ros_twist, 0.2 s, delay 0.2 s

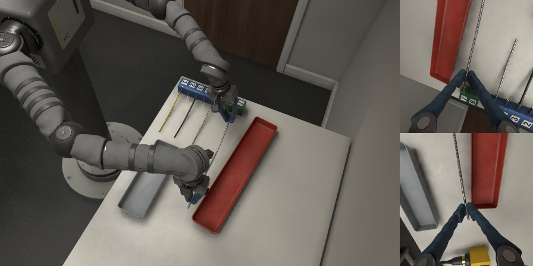R 681 -422 932, 3 0 -100, 99 -13 3, 2. L 725 -74 922, 30 -5 -95, -94 12 -31, 5. Camera 782 -810 1998, -12 51 -85, 96 27 3

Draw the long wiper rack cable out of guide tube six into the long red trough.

right_twist: {linear: {x: 0.074, y: 0.011, z: 0.006}, angular: {x: -0.04, y: -0.17, z: -0.16}}
right_gripper: {position: 0.000}
left_twist: {linear: {x: 0.128, y: 0.005, z: 0.011}, angular: {x: -0.12, y: -0.60, z: -0.19}}
left_gripper: {position: 0.000}
